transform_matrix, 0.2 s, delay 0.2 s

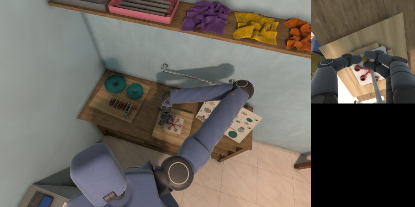R 512 -349 108, 3 0 -100, 53 -85 2, 4, tips 0 -15 158, 15 11 160, -15 11 160. Base. Camera 25 -134 1371, 46 -13 -88, -27 -96 0
matrix: 0.846 0.533 0.028 0.512 0.533 -0.846 -0.005 -0.349 0.021 0.019 -1.000 0.108; gripper: 0.004; thumb: 0.000 -0.015 0.158; index: 0.015 0.011 0.160; middle: -0.015 0.011 0.160
base: 0.000 0.000 0.000

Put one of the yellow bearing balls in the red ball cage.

matrix: 0.846 0.532 0.023 0.501 0.533 -0.846 -0.013 -0.370 0.013 0.023 -1.000 0.096; gripper: 0.001; thumb: 0.000 -0.013 0.157; middle: -0.015 0.010 0.159
